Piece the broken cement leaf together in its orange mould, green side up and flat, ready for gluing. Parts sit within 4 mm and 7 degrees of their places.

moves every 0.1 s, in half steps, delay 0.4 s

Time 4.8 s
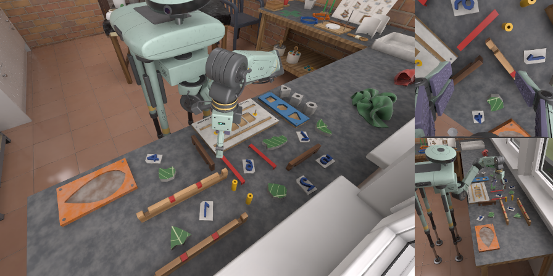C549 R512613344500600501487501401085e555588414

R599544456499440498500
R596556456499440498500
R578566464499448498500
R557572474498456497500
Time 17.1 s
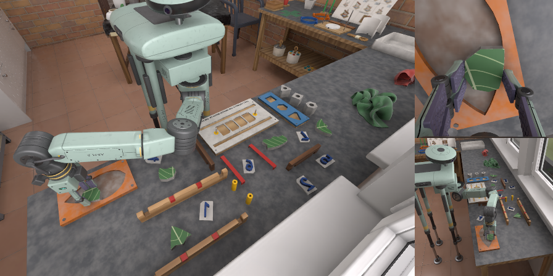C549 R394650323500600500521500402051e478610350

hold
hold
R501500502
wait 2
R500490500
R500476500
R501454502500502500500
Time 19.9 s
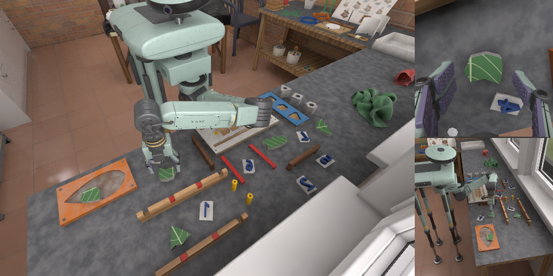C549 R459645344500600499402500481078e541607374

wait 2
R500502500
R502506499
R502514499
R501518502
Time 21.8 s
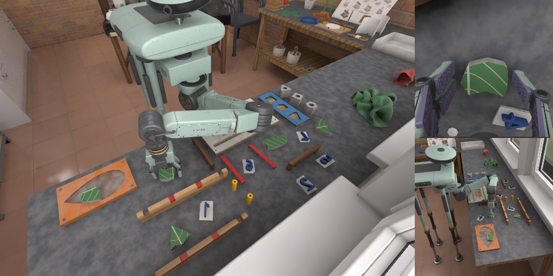C549 R459653344500600500402500481076e542612373

hold
hold
R500488500
R500474500500498500500
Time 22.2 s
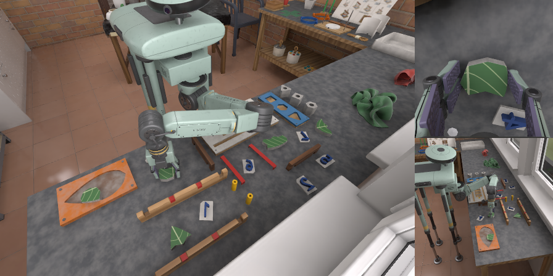C549 R459653344500600500402500481064e542612373

R497448500500496500500
R493428497500492500500
R478422494500470500500
R457430489500446500500
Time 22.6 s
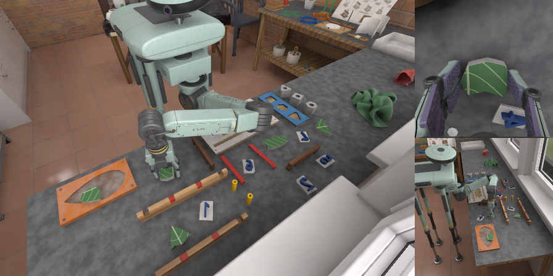C549 R459651344500600500402500481064e542612373

R437452484500428500500
R422476480500416500500e430458474
R414492476498410501500e426492455
R415498475498410501500e424500456
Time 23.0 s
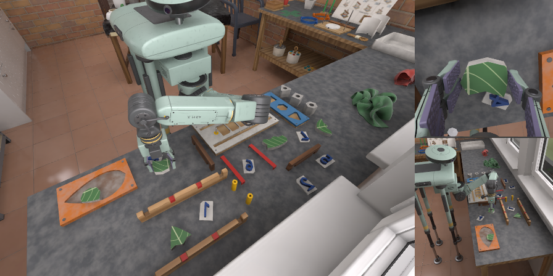C549 R457639343500600500405500470064e538603373

R411500475498410501500e421502458
R411502475498408501500e418506461
R411506475498408501500e417506466
R414512476498410501500e419500477
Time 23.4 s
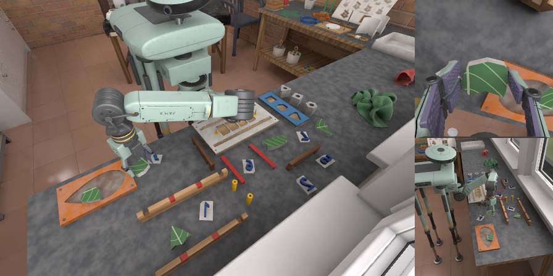C549 R441631339500600500438501421064e523594368

R423526479498416501500e431514476
R440542484498426501500e450522479
R463552490500450500500
R482552496500474500500
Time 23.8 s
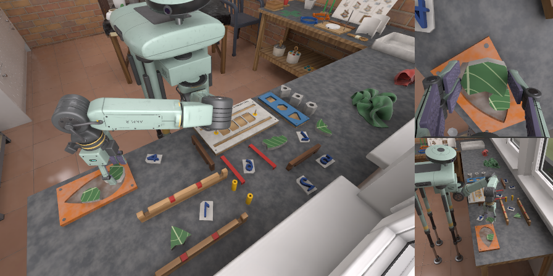C549 R422632334500600500502500400064e505594360

R495538496
R499524498
hold
R500502500
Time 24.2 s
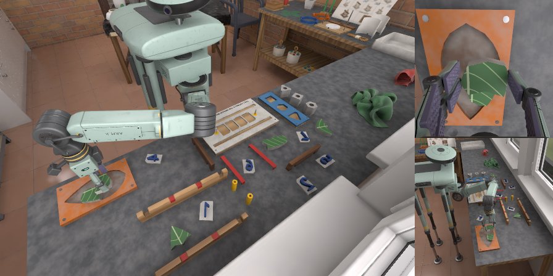C549 R408641330501600500554500416064e493597356

hold
hold
hold
R500502500498498501500
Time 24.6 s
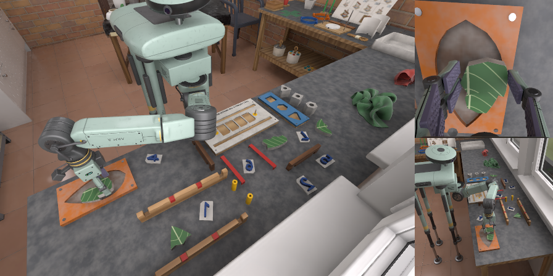C549 R408645330500600500556500417064e493599355

R500506500
R500508500
R500508500
R498508501
R498508501
R498508501
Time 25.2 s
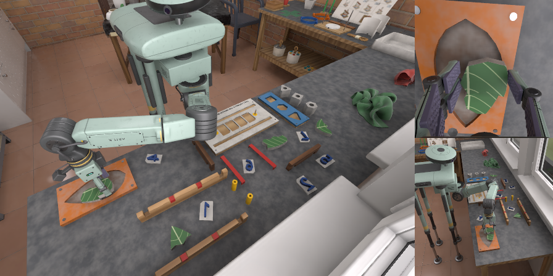C549 R408646330500600499557500418064e494600355

R498508501
R498508501
R500508500
R502508499
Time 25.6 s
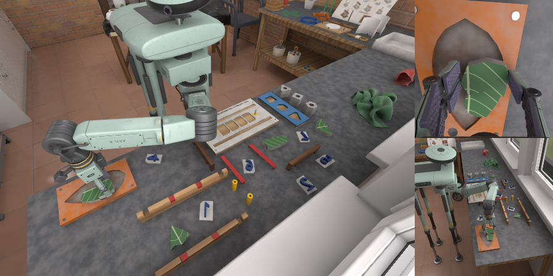C549 R408648330500600499557500418064e494600354

R502506499
R500506500
R500508500
R500508500
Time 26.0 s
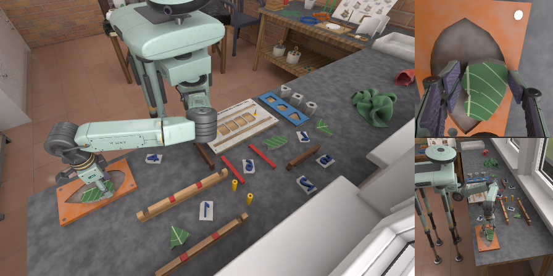C549 R407650330500600499557500417064e494601354

R500500500
hold
hold
hold
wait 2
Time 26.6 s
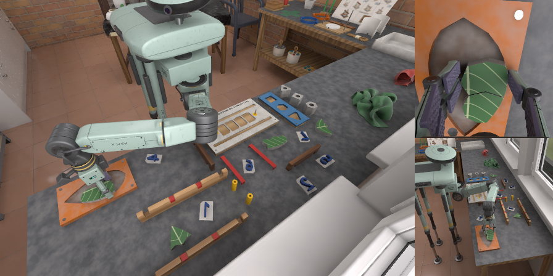C549 R408651330500600500557500418064e494602354

R500500500500500500510
hold
hold
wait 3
R500490500
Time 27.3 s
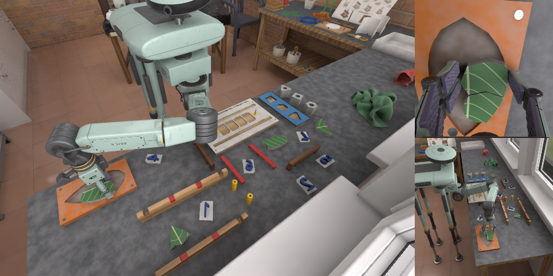C549 R408651330500600499557500418069e494602354

R500476500502500499540
R507454503500498500540
R516438506500496500540
R544440513500492500540
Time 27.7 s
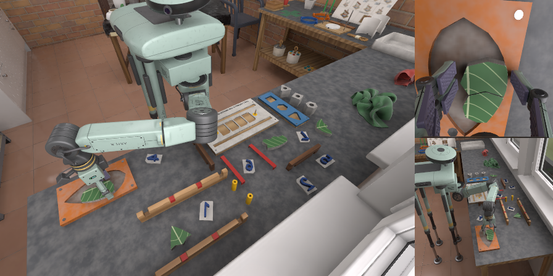C549 R408651330500600499557500418074e494602354

R570454521500486500534e564482523
R597476529500480500500e589510517
R611492534502480499500e604520524
R622500536502478499500e612514540
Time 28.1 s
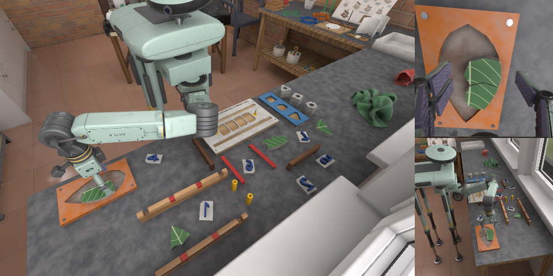C549 R410640331500600500558500419090e495597356

R623500537502478499500
R620500537502480499500
R620502537502480499500
R621502539502478499500e599506586
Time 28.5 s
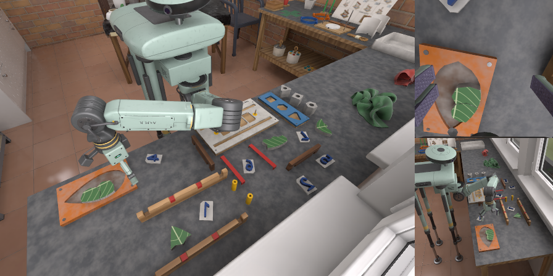C549 R429635336500600499568500426119e513597361

R620502537502478499500e591508592
R620500537502478499500
R619502535503480500500
R623502537502478499500e568518611
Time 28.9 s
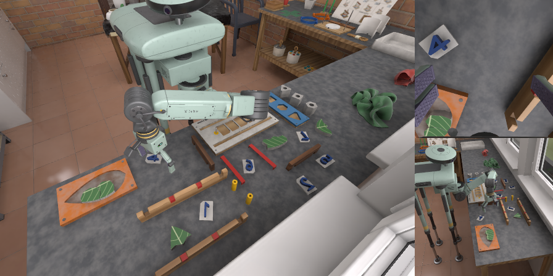C549 R455635344499600499579500438120e537600375

R623500537502478499500e554494634
R621500539502480499500e540496631
R621502539502480499500e527494633
R620502537502478499500e517500623
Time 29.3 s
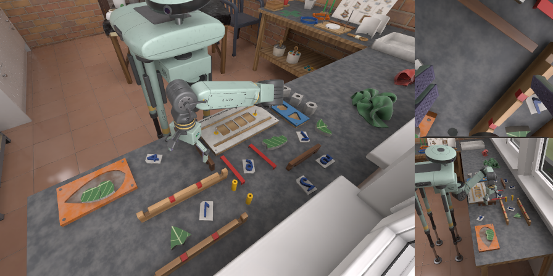C549 R485636353499600499588501453120e556604395

R620500537502478499500e502492619
R623500537502478499500e498500610
R619500535500480497500e490496596
R622500536500478497500e485494589
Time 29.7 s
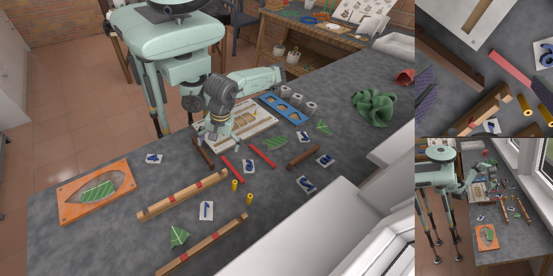C549 R508636360499600499594501466120e566604424

R621502539502478499500e488504573
R619508535500480500500e488506558
R615516533499480498500e481494553
R597532529500480497500e486500542
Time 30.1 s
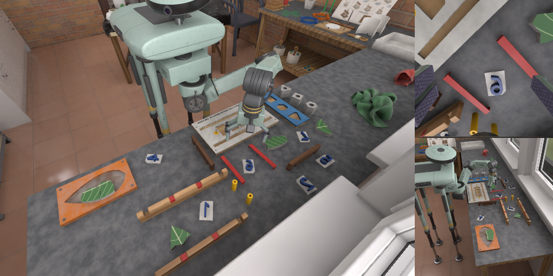C549 R537636369499600500599500484120e566604448

R572546522500484497500
R543556511
R518554504500496497500
R504540499
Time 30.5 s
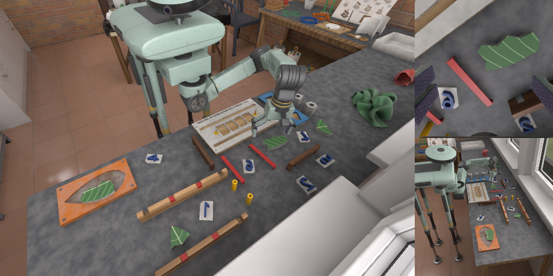C549 R560637376499600500600501497120e563604462

R499522498
R499510498
hold
R500500500
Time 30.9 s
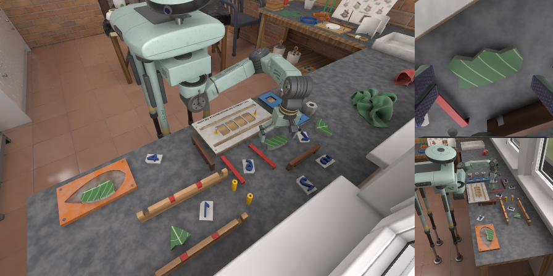C549 R570649380500600500600500505120e563609467

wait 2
R500504500
R500508500500498500500
R500514500
R500518500
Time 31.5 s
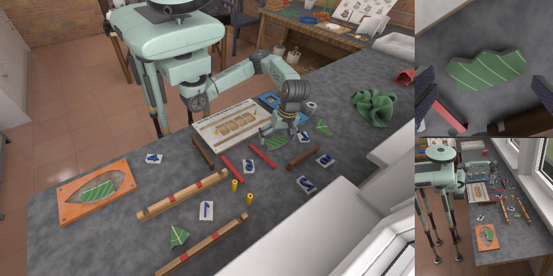C549 R570651379500600500600500505120e563610467

R500516500
R500512500
hold
hold
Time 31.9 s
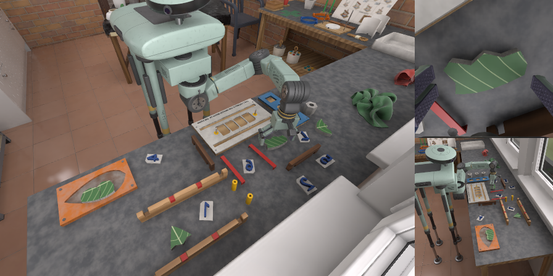C549 R570653379500600500600500506120e563611468

hold
R500500500498498501475
hold
R500500500500500500500
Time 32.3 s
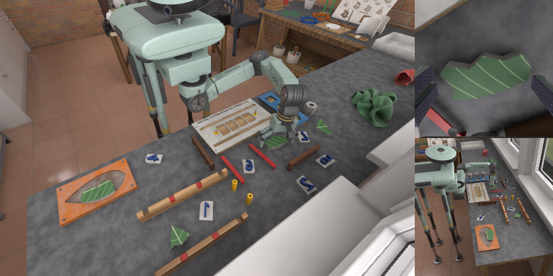C549 R570656379500600500600500506120e564612468

hold
hold
hold
hold
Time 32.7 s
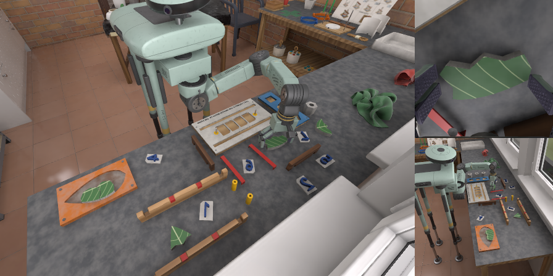C549 R570656379500600499600500507111e564612468

hold
R500490500
R500476500
R497452500
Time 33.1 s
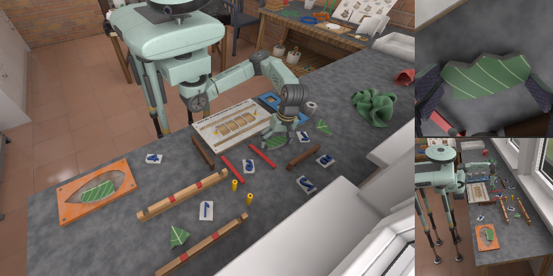C549 R570656379500600500600500507108e564612468

R493432497500504500500
R474424494500516500500
R450426489500530500500
R422446480502542499500
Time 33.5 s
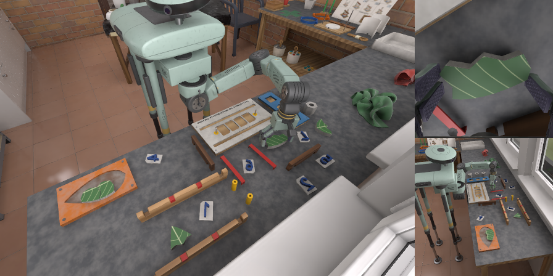C549 R570652379500600500600500507108e563611468

R398468475503552500500
R384488472501554502500
R381496472498554501500
R379500471498556501500
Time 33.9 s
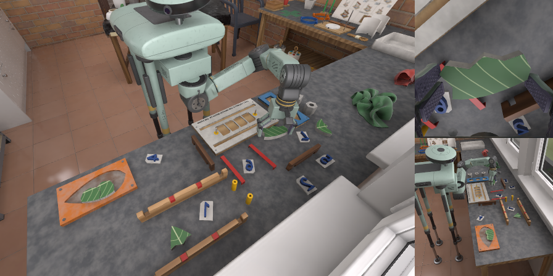C549 R562636378500600499600500491108e562604465

R379500471501556502500
R377500470501556502500
R377500470500556503500
R377500470500556503500
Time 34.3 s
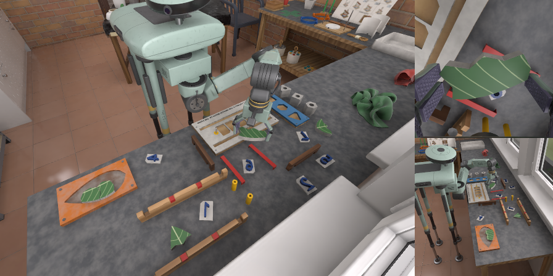C549 R537634372501600499588499452108e564601455

R377500470500556503500
R376500471500556500500
R377500470498554501500
R376500468500556503500e455506362
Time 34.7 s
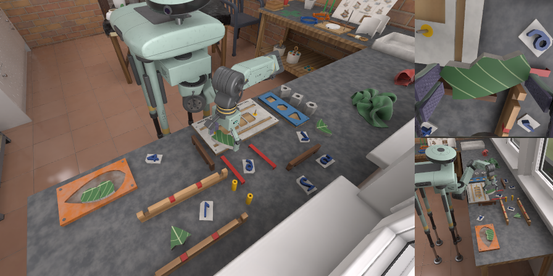C549 R514634366500600500564500423108e564598436

R375500469500556503500e443512359
R377502470498554501500
R379500471498554501500
R380498470498556501500
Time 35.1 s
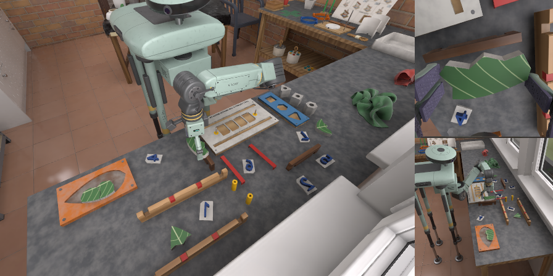C549 R487634360501600500527500404108e558593412

R377498470498556501500
R379500469498554501500
R379500469500554503500
R379500469498554501500
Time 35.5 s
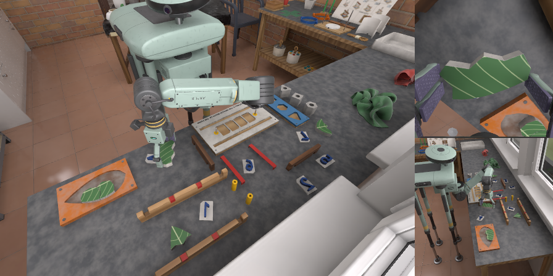C549 R457634353500600500479500402108e542593384

R377500470498556501500
R377506470498556501500
R382514469498554501500
R404528473497548502500
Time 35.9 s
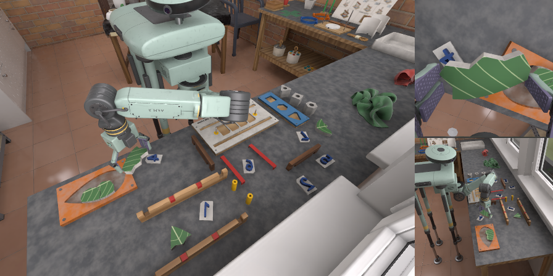C549 R430634347500600501441501419108e519593366

R426542479498542504500
R455548485500526503500
R479548491498512501500
R494536495498504501500
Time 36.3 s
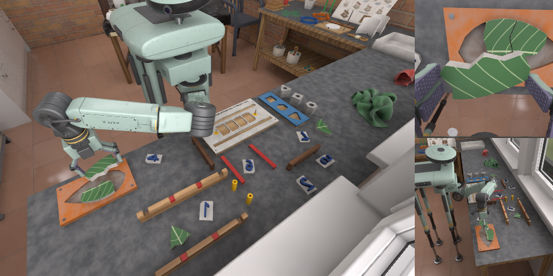C549 R404636341501600501413501450108e492597356

R500520497
hold
hold
hold
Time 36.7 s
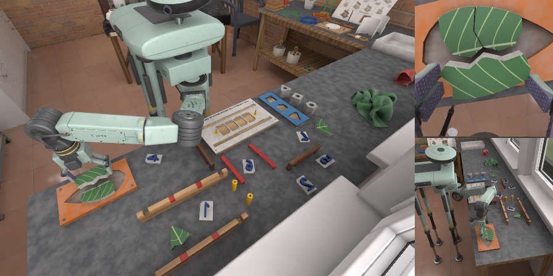C549 R395646339500600500406500466108e482603352

R500500500
R501504502
R501508502
R500508500
R500508500
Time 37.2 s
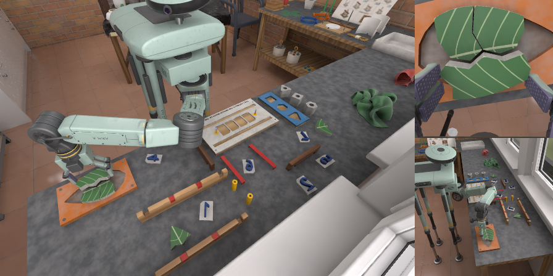C549 R395647338500600500406500466108e483605352

R500508500
R502508499
R502506499
R502506499
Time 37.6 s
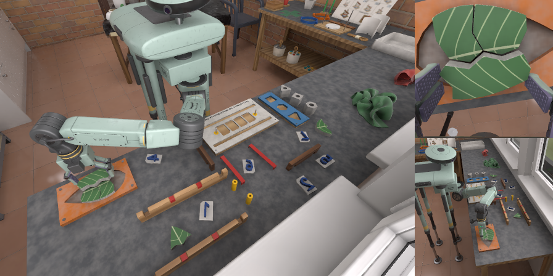C549 R395649339499600500406500466108e483605352

R502506499
R500508500
R498508501
R498508501
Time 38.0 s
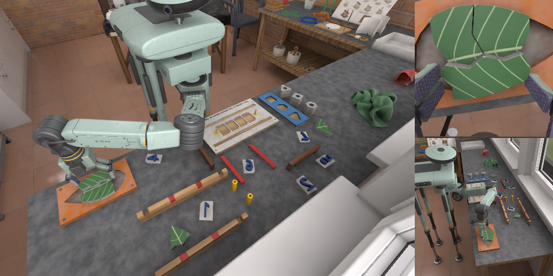C549 R395651338500600500406500466108e484606351

R498506501
R500506500
R500506500
R500500500
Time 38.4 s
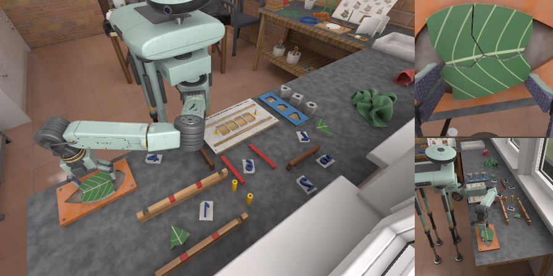C549 R395653338500600500406500466108e484607351

hold
hold
hold
hold
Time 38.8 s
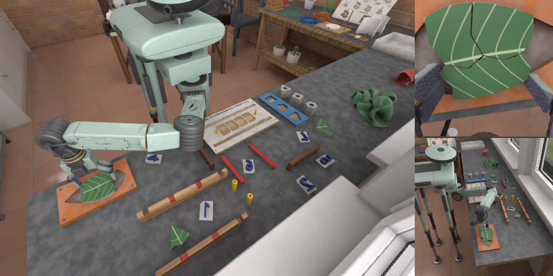C549 R395654338500600500406500466108e484607351

hold
R500500500500500500510
hold
hold
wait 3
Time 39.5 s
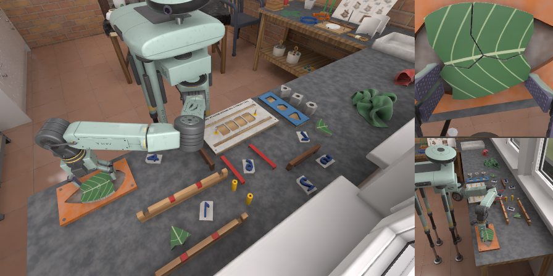C549 R395654338500600500406500466108e484607351

R500490500
R500476500
R500454500
R505436497500500500465
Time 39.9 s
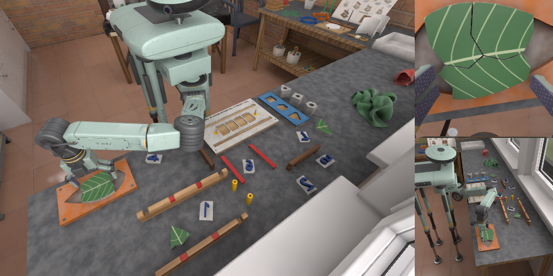C549 R395654338500600500406500466118e484607351

R522434486500496500500
R543442474500492500500
R568466458500488500500
R586486445500486500500
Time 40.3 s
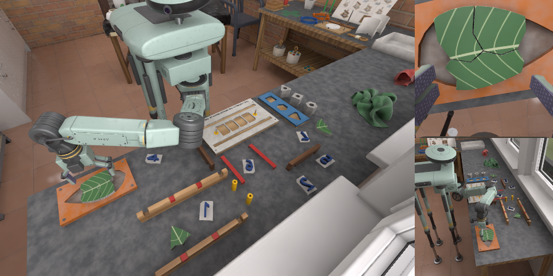C549 R395646338500600500406500466118e483605352

R599496439500486500500
R602500437499486498500
R605500434499486498500
R605500434502486499500
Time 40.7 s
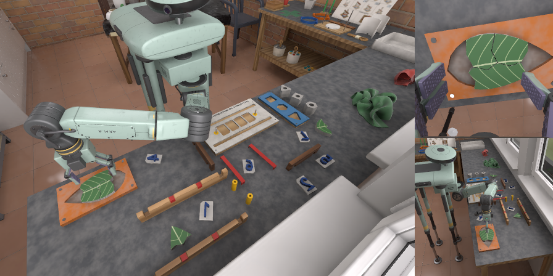C549 R407636331499600500408499460095e489600354

R604500435502486499500
R604502435499484498500
R602500437499484498500
R605500434499486498500
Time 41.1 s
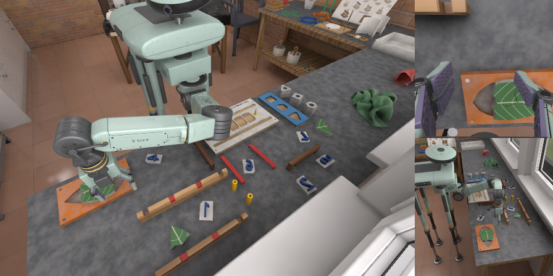C549 R429636317499600500413499451083e505601356

R601502435500486500500
R593504441499486498500
R580514450499488498500
R564526462499490498500
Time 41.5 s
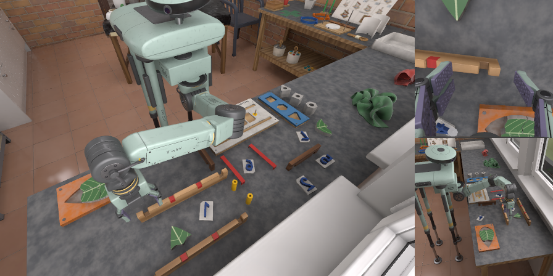C549 R449636304500600500419500442083e516603359

R534540478499494498500
R513544491499496498500
R503538498
R500524500
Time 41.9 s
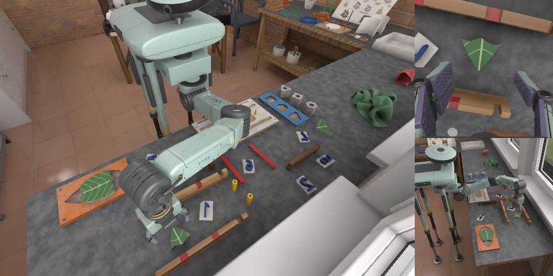C549 R470637291500600500425500434083e521605361

hold
R499502498
hold
hold
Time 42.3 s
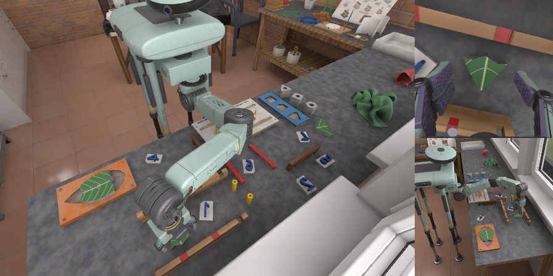C549 R475646288500600500427500431083e523609360

R500504500
R502508499
R502516499
R502522499
